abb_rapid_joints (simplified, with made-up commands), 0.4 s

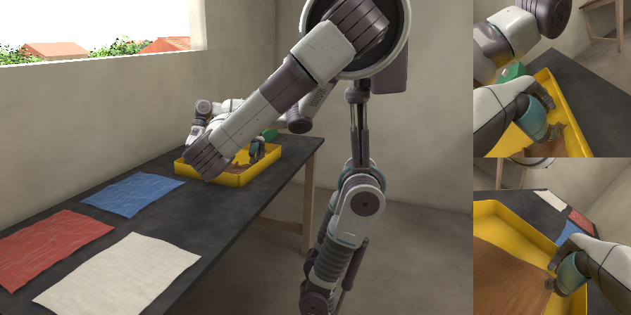R joints 28 32 -22 92 70 -83 -62, 597 -204 38, 0 1 -100, 13 99 1, 19, tips 21 38 153, 30 77 154, 6 78 154. L joints 54 8 -87 96 60 -54 -20, 354 -318 27, -1 -4 -100, 23 97 -5, 39, tips 22 -28 153, 30 -88 155, 6 -88 154. Torso joints 569. Base. Camera 22 1040 565, 28 -90 -35, -96 -29 -3
T_ROB_R: MoveAbsJ [27.7,31.8,-21.7,92.0,70.0,-82.6,-61.9], v10, fine, tool0;
T_ROB_R: g_MoveTo 19.2;
T_ROB_R: Set_thumb [20.9,38.1,153.1];
T_ROB_R: Set_index [29.6,77.4,154.4];
T_ROB_R: Set_middle [5.8,77.8,154.5];
T_ROB_L: MoveAbsJ [53.8,7.6,-86.9,96.4,60.5,-53.7,-20.2], v10, fine, tool0;
T_ROB_L: g_MoveTo 39.2;
T_ROB_L: Set_thumb [21.9,-28.4,153.1];
T_ROB_L: Set_index [30.0,-88.2,154.9];
T_ROB_L: Set_middle [5.8,-87.8,154.1];
Set_torso [569.4];
Set_base [0.0,0.0,0.0];

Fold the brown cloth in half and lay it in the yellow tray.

T_ROB_R: MoveAbsJ [28.5,31.6,-22.0,93.1,69.9,-83.4,-60.2], v40, fine, tool0;
T_ROB_R: g_MoveTo 26.3;
T_ROB_R: Set_thumb [21.8,34.2,153.1];
T_ROB_R: Set_index [29.6,81.4,154.4];
T_ROB_R: Set_middle [5.8,80.7,154.4];
T_ROB_L: MoveAbsJ [53.7,7.7,-86.9,96.3,60.5,-53.4,-20.4], v10, fine, tool0;
T_ROB_L: g_MoveTo 40.6;
T_ROB_L: Set_thumb [20.9,-26.4,154.1];
T_ROB_L: Set_middle [5.8,-87.0,154.1];
Set_base [0.0,-0.1,0.0];
